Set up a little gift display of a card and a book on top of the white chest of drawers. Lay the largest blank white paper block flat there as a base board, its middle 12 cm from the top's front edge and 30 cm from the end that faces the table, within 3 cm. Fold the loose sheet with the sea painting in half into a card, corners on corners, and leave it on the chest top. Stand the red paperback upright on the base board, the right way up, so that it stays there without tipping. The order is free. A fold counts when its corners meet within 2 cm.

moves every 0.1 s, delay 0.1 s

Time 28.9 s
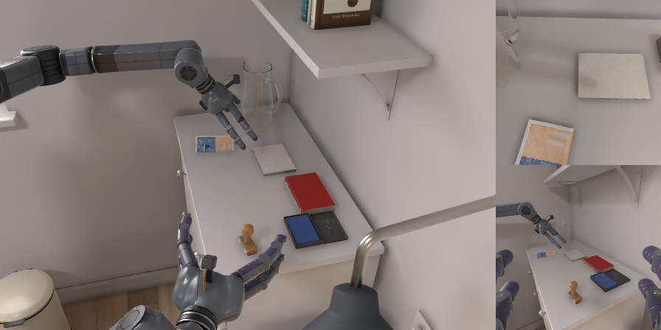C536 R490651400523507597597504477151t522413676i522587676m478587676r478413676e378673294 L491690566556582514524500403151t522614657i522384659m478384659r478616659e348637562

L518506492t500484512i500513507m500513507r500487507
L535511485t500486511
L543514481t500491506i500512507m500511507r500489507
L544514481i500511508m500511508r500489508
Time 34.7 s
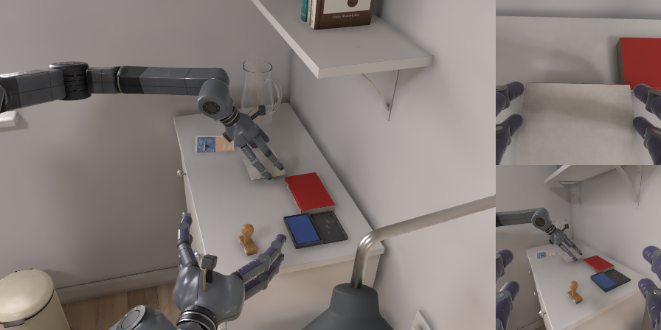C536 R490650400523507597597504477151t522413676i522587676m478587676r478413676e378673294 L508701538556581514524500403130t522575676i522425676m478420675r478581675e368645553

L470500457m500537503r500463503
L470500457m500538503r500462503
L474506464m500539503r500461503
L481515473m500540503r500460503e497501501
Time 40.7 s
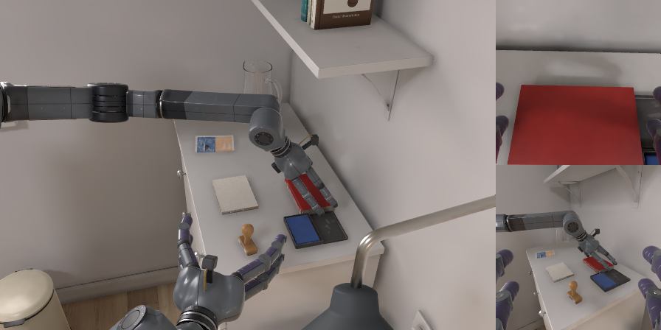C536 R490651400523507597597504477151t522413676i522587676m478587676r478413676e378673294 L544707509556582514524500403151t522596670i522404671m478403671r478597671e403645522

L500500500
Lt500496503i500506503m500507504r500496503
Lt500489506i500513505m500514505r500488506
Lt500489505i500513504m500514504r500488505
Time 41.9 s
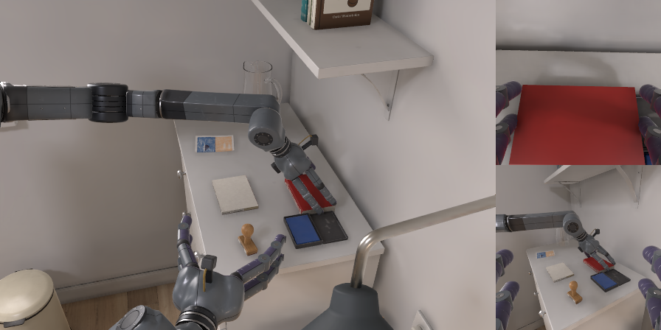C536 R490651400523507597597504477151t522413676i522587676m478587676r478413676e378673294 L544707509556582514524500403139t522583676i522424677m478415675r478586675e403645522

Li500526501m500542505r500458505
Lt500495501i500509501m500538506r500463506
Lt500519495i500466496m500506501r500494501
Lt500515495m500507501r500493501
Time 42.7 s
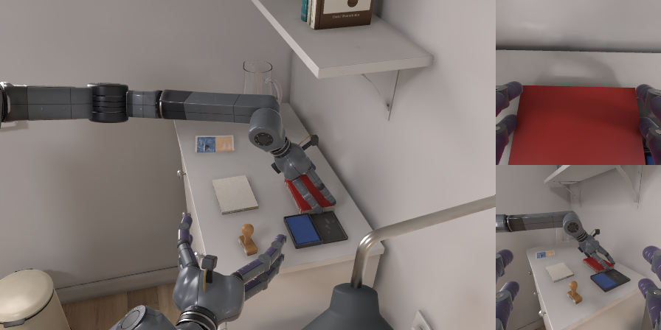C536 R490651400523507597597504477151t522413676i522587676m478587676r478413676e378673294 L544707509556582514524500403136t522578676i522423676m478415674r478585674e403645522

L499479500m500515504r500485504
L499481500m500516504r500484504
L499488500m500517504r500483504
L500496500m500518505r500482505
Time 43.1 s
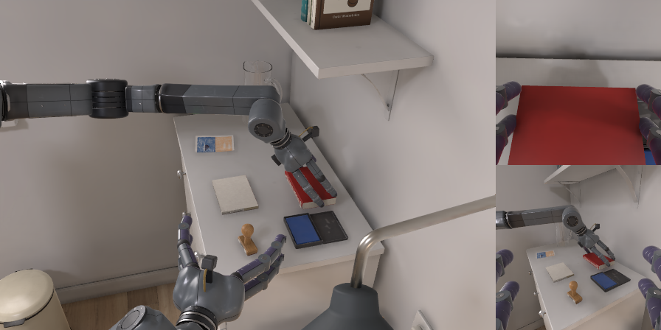C536 R490651400523507597597504477151t522413676i522587676m478587676r478413676e378673294 L544699509556582514524500403137t522578676i522422676m478415673r478585673e403643523

Lm500519505r500480505
Lm500521505r500479505
Lm500522505r500478505
L496499500500501500500m500523505r500477505
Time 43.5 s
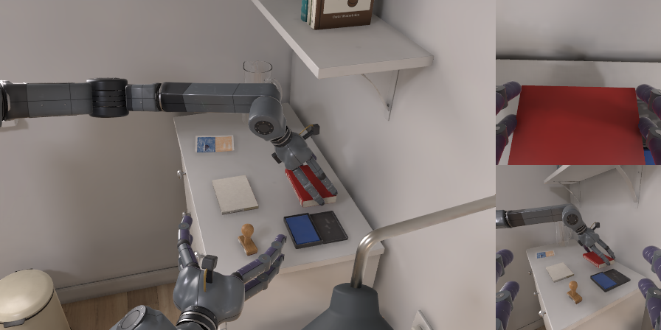C536 R490651400523507597597504477151t522413676i522587676m478587676r478413676e378673294 L544699509556582514524500403137t522578676i522422676m478415674r478585674e404642523

L482499500500508500500m500525505r500476505
L467499501500515500500m500526506r500474506
L460499503500517500500m500527506r500473506
L460499502499517500500m500528506r500472506
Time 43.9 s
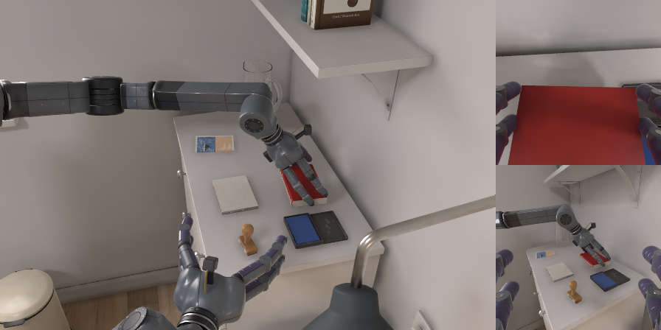C536 R490651399523507597597504477151t522413676i522587676m478587676r478413676e378673294 L537699509557582508513501401137t522578676i522422676m478415674r478584674e396645532

L461499500499518501500m500529505r500471505
L462499500500518501500m500530505r500470505
L463499500500518501500m500532505r500469505
L462500501499518501500m500533505r500468505
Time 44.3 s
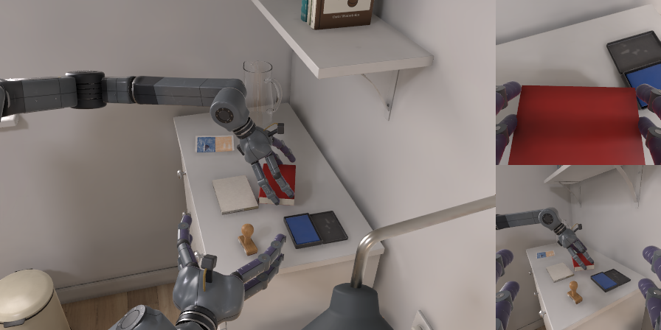C536 R490651400523507597597504477151t522413676i522587676m478587676r478413676e378673294 L520698509557582493486501401137t522578676i522422676m478416674r478584674e380647545

L462499502499518500500m500534505r500466505
L462499501499518500500m500535505r500465505
L462500500499518501500m500536505r500464505
L465501500499517501500m500537505r500463505
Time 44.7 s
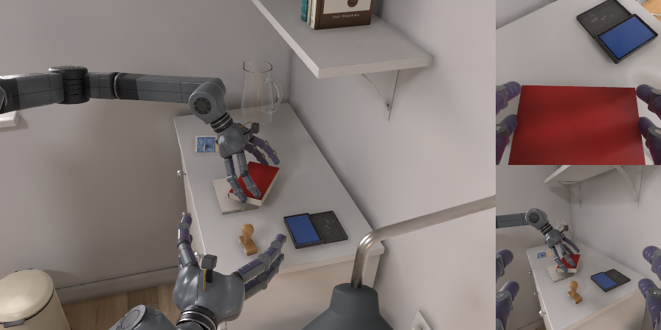C536 R490651400523507597597504477151t522413676i522587676m478587676r478413676e378673294 L503698508554581478460501408137t522578676i522422676m478416674r478584674e366648553

L472507500500513501500m500538505r500462505
L481513501500508501500m500539505r500461505
L491513500499504501500m500540505r500460505
L498510500m500542505r500459505
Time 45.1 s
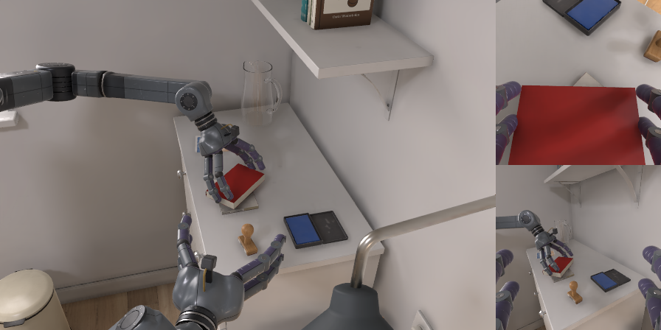C536 R490650400523507597597504477151t522413676i522587676m478587676r478413676e378673294 L490701508548582468443501418137t522578676i522422676m478416674r478584674e356648557

L500505500500501500500m500543505r500458505
Lm500544505r500456504
Lm500545504r500455504
Lm500546504r500454504
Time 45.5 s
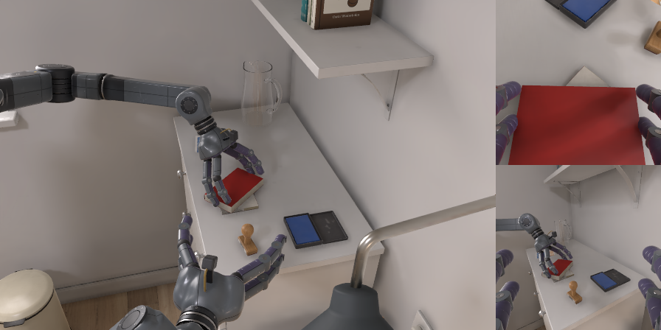C536 R490651400523507597597504477151t522413676i522587676m478587676r478413676e378673294 L490704508547582467442500419137t522578676i522422676m478416674r478584674e356649557

Lm500547504r500453504
Lt500507500i500493500m500542507r500458507
Lt500511498i500485497m500532508r500468508
Lt500515496i500485496m500527508r500473508
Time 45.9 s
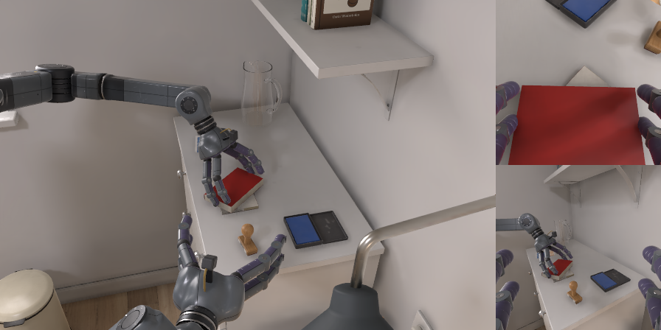C536 R490651400523507597597504477151t522413676i522587676m478587676r478413676e378673294 L489704508547582467442500419146t522582676i522417676m478416675r478584675e356649557

Lt500511496i500490496m500525507r500475507
Lt500507497m500523506r500477506
Lm500521505r500480505
Lm500519505r500482505
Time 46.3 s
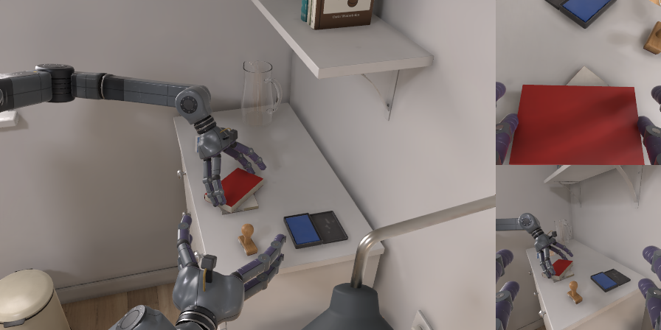C536 R490651400523507597597504477151t522413676i522587676m478587676r478413676e378673294 L489704508547582467442500419151t522595672i522405672m478415676r478585676e356648557

Lm500516504r500484504
Lm500514503r500486503
Lm500512503r500488503
Lm500510502r500490502
Lm500508502r500493502
Lm500506501r500495501
Lm500504501r500497501
Lm500502501r500498500
Lm500500501r500500499
Lm500499500r500502499
Lm500497499r500503499
Lm500496498r500505499
Lm500494497r500507498
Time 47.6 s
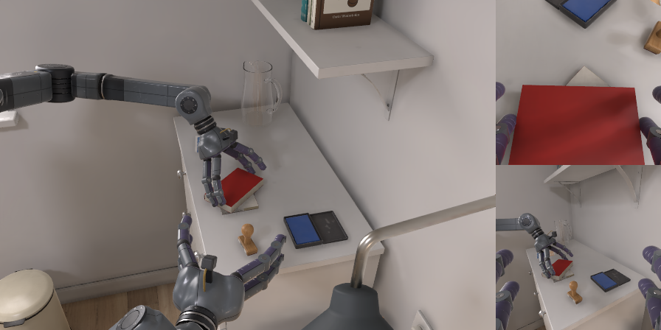C536 R490651400523507597597504477151t522413676i522587676m478587676r478413676e378673294 L489704508547582467442500419151t522596671i522405671m478412675r478588674e356648557

Lm500494497r500506498
Lr500504498
Lm500497499
hold
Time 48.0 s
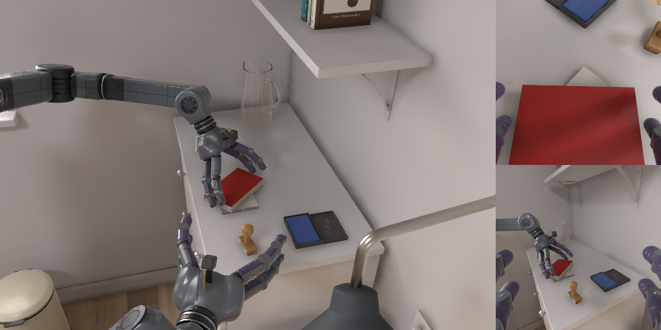C536 R490651400523507597597504477151t522413676i522587676m478587676r478413676e378673294 L489704508547582467442500419151t522596671i522405671m478406672r478595672e356648557

L500498500500499500500
L500492499500496500500
L500485499500494500500
L500482499500493500500
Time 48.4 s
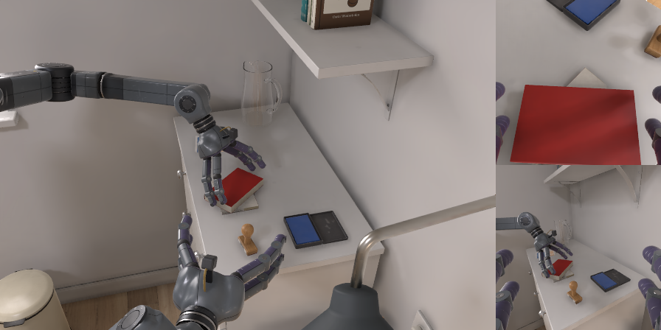C536 R490651400523507597597504477151t522413676i522587676m478587676r478413676e378673294 L489702508548582469445500416151t522596671i522405671m478404671r478595671e356648557

L499484500500494500500
L499491500500496500500
hold
hold
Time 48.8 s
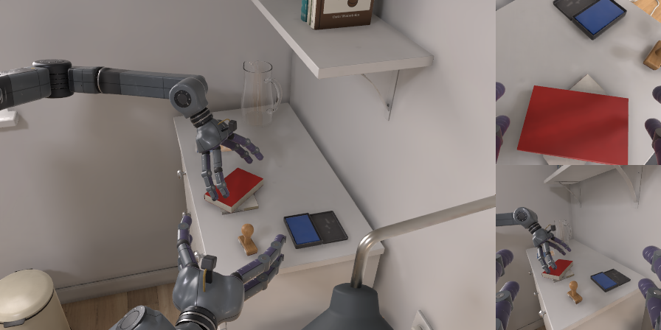C536 R490651400523507597597504477151t522413676i522587676m478587676r478413676e378673294 L489696508551582473452500412151t522596671i522405671m478404671r478595671e355645558

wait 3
L499499500
hold
L499499501
hold
hold
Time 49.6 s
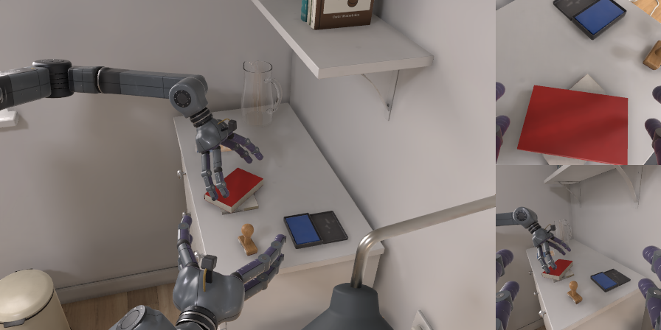C536 R490651400523507597597504477151t522413676i522587676m478587676r478413676e378673294 L489696508551582472452500412151t522596671i522405671m478404671r478595671e355645558

L500500500500499500500t500498501m500502501
L500500500500493500500t500489505i500509505m500510505r500491505
L499500500500486500500t500487505i500512505m500513505r500489505
L498499500500484500500i500512504m500512503r500489504
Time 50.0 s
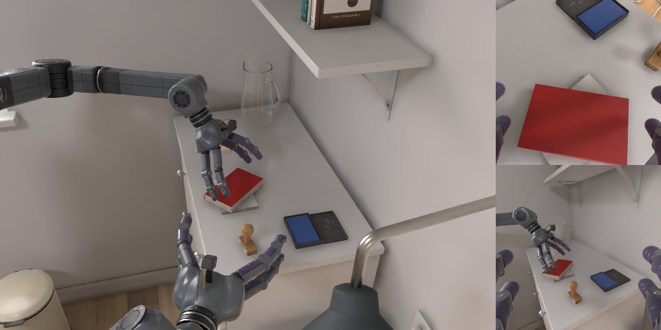C536 R490651400523507597597504477151t522413676i522587676m478587676r478413676e378673294 L489696508552582475456500410151t522593673i522406672m478406673r478594672e354645558

L499499500500483500500t500495501i500510501m500510501r500490501
L499500500500483500500t500498500i500512500m500512500r500488500
L499501500500483501500t500498500i500511500m500512500r500488500
L499501501501483501500t500494500i500505500m500504500r500495500
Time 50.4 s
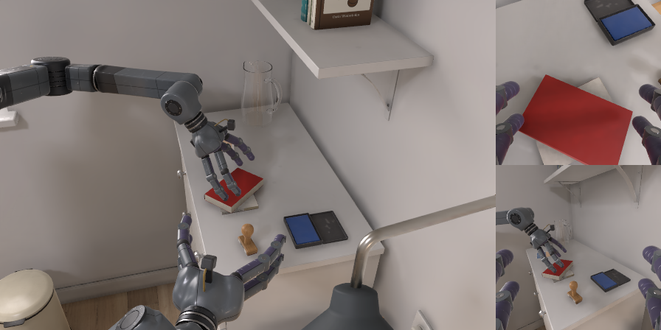C536 R490651400523507597597504477151t522413676i522587676m478587676r478413676e378673294 L489696509557582489481500402141t522582676i522422676m478422676r478579676e354644559

L499500500501483500500t500490500i500505500m500504500r500495500
L499499500500483500500t500490500i500503500m500502500
L499499500500483500500t500500501i500506501m500507501r500494501
L500500500501483500500t500493501i500518501m500518501r500481501
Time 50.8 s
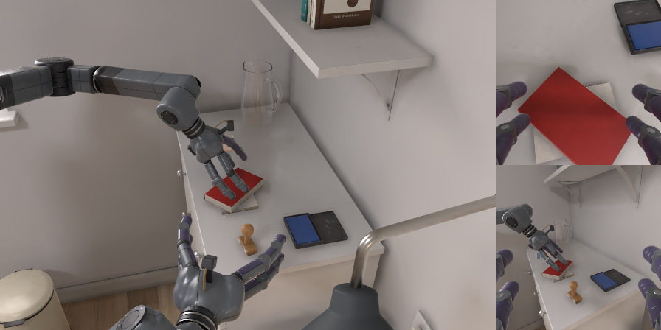C536 R490651400523507597597504477151t522413676i522587676m478587676r478413676e378673294 L488696510557582504507500400124t522572676i522429676m478429676r478571676e357644558

L500500500501483500500t500499499i500501500m500501500r500499500
L500499501500483500500t500491500i500509501m500508501r500491501
L499500500500483500500t500501499i500491499m500490499r500510499
L499500500500483500500i500493499
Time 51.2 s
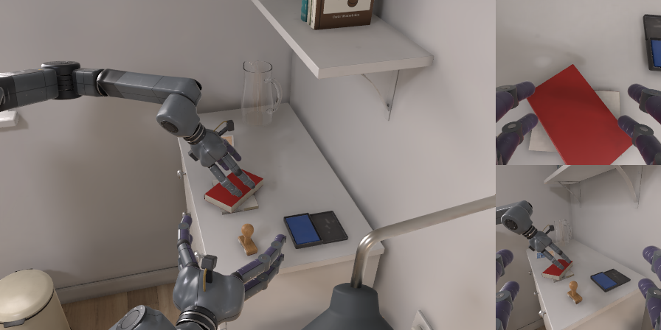C536 R490651400523507597597504477151t522413676i522587676m478587676r478413676e378673294 L488696511554582519533500406112t522568677i522437677m478438677r478563677e363646555

L500500500501483501500
L500500500501483501500
L500500500500483500500
L500500500500483500500
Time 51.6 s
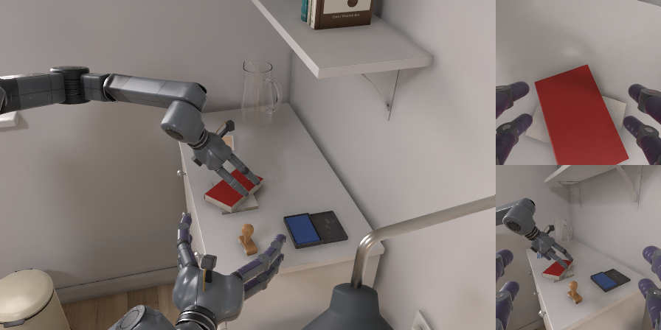C536 R490651400523507597597504477151t522413676i522587676m478587676r478413676e378673294 L488696511547582533557500418119t522569676i522431676m478431676r478569676e370648551

L500500501501483500500
L500500501501484500500
L500501501500485501500
L500500500500490500500
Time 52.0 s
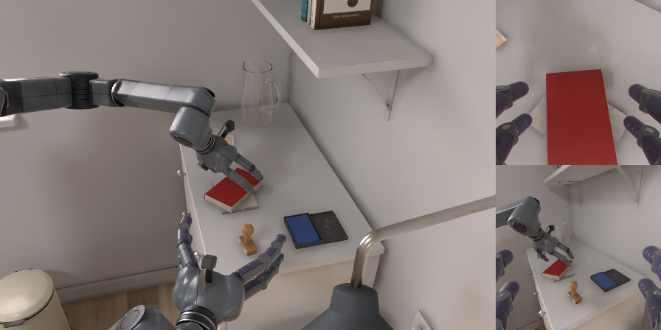C536 R490651400523507597597504477151t522413676i522587676m478587676r478413676e378673294 L488696512538582544576500435120t522569676i522431676m478431676r478569676e377649547

hold
hold
hold
hold
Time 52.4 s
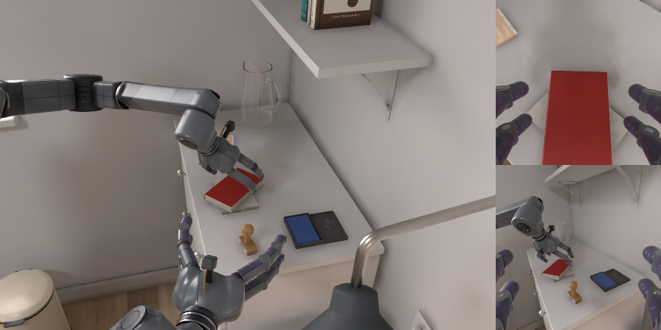C536 R490651400523507597597504477151t522413676i522587676m478587676r478413676e378673294 L487696512534582547582500442120t522569676i522431676m478431676r478569676e380650545

hold
hold
L501500501
hold
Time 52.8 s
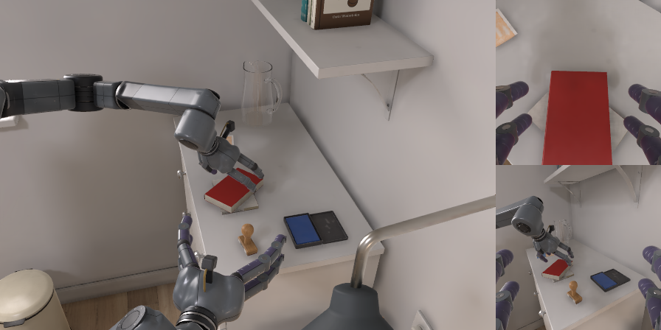C536 R490651400523507597597504477151t522413676i522587676m478587676r478413676e378673294 L488696512534582547581500442120t522569676i522431676m478431676r478569676e380650545

hold
hold
L501511500
L502521500
L501522500500501500500
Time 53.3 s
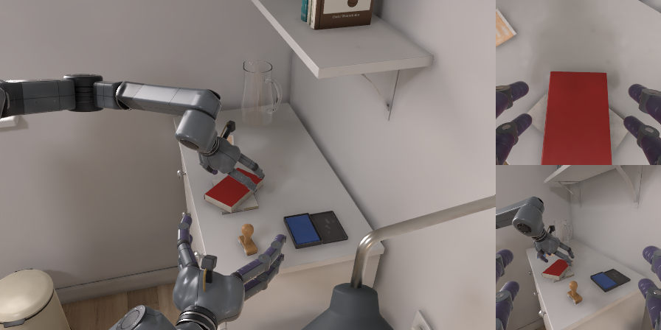C536 R490651400523507597597504477151t522413676i522587676m478587676r478413676e378673294 L488698512534582547581500442120t522569676i522431676m478431676r478569676e380650544

L500516500
L499509500
L500502500500500500500
hold
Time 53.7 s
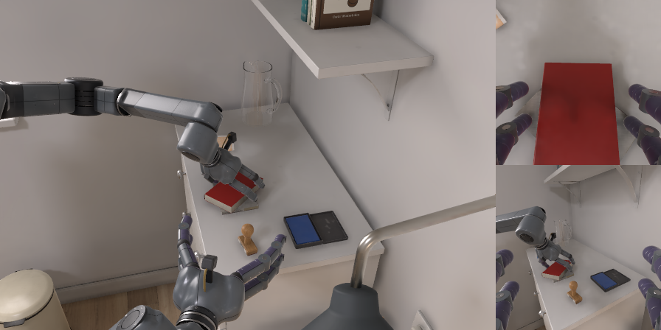C536 R490651400523507597597504477151t522413676i522587676m478587676r478413676e378673294 L488706513534582547581500441120t522569676i522431676m478431676r478569676e379653544

hold
Lt500494500i500504500m500504500r500496500
Lt500486500i500512500m500512500r500488500
Li500512500
Lt500493500i500512500m500512500r500488500
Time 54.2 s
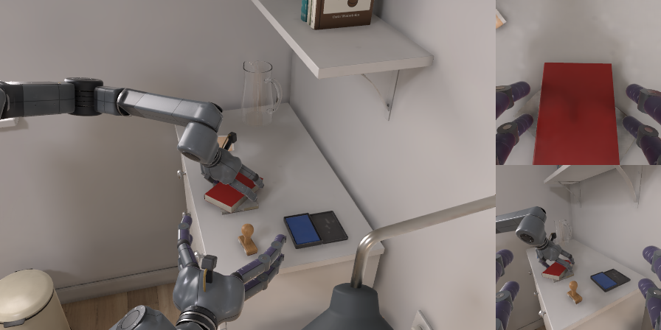C536 R490651400523507597597504477151t522413676i522587676m478587676r478413676e378673294 L488706513534582547581500441110t522563676i522435676m478435676r478565676e379653544

Lt500498500i500511500m500511500r500489500
Lt500498500i500505500m500499500r500495500
Lt500495500i500505500r500501500
Lt500503500i500503500m500504500r500497500
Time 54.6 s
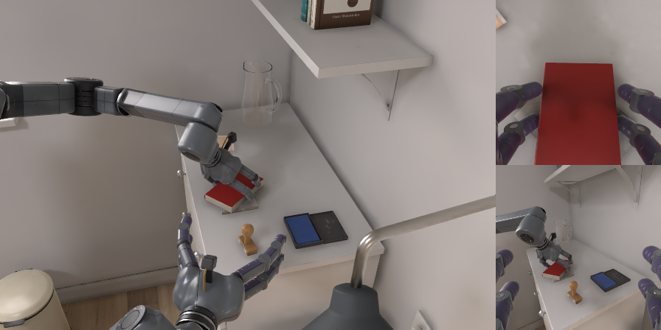C536 R490651400523507597597504477151t522413676i522587676m478587676r478413676e378673294 L488706513534582547581500441088t522556676i522448676m478442676r478556676e379653544

Lt500497500i500514499m500517500r500485500
Lt500488499i500526496m500530497r500472497
Lt500478498i500533493m500539494r500462494
Lt500484498i500522495m500537495r500464494
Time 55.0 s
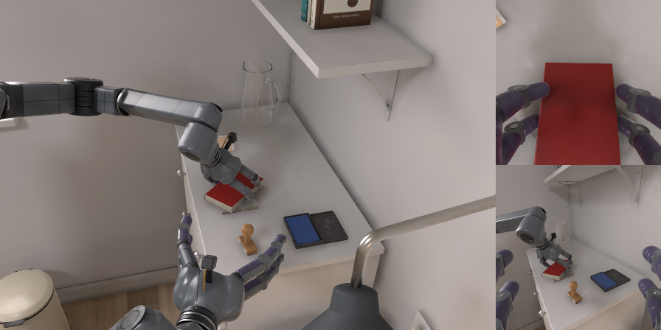C536 R490651400523507597597504477151t522413676i522587676m478587676r478413676e378673294 L488706513534582547581500441071t522551676i522461675m478443676r478555676e379653544

L500498500499499500500t500507500i500478503m500508500r500494500
L499487501496496498500m500509500r500493500
L498476502492493496500m500511499r500492499
L497477503489490495500m500512499r500489499
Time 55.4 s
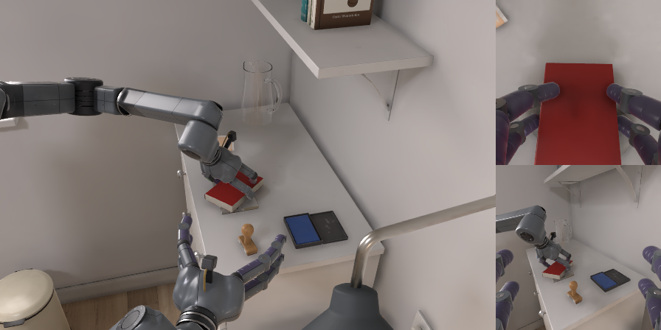C536 R490651400523507597597504477151t522413676i522587676m478587676r478413676e378673294 L488704513533583545583498444066t522546675i522461675m478443676r478556676e379652544

L496485502488488495500i500497500m500513499r500488499
L497489502487488495500m500514499r500486499
L497490503487488495500m500515499r500485499
L497489503487488495500m500517499r500484499
